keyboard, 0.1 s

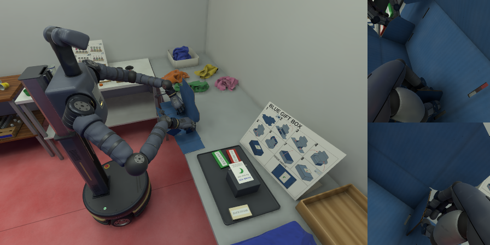R 13 809 858, 24 94 23, 84 -32 44, 5, tips 17 44 119, 20 61 123, 4 66 124, -12 67 122, -28 68 109. L -45 848 1073, 27 94 19, -39 -7 92, 0, tips 19 -35 124, 20 -49 125, 5 -44 122, -12 -44 120, -25 -48 109. Base. Camera 867, -1 66 75, 100 2 0

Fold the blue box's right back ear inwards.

R> w14 i1 e3 l4 x5 thumb 0 1 -1 index 0 -1 -1 middle 0 -1 0 ring 0 -1 0 little 0 -1 0
